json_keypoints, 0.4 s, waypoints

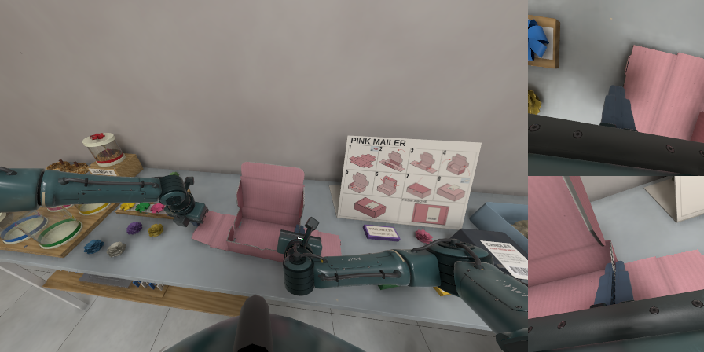R 453 -132 47, 85 -24 -47, -28 -96 0, 2. L 506 214 31, 27 0 -96, -25 -97 -7, 0. Base. Camera 115 -3 531, 79 -3 -61, -4 -100 0
{"right": {"points": [351.3, -102.8, 104.4, 456.0, -121.3, 47.5, 449.8, -142.4, 47.4]}, "left": {"points": [474.4, 214.3, 146.4, 504.0, 204.4, 30.1, 508.9, 223.7, 31.4]}, "base": [0.0, 0.0, 0.000]}

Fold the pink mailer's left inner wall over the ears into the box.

{"right": {"points": [350.9, -101.8, 98.6, 456.1, -121.6, 43.5, 450.6, -140.8, 43.4]}, "left": {"points": [461.4, 203.3, 176.0, 496.0, 174.1, 64.4, 501.0, 193.6, 62.6]}, "base": [-0.2, -0.2, 0.000]}
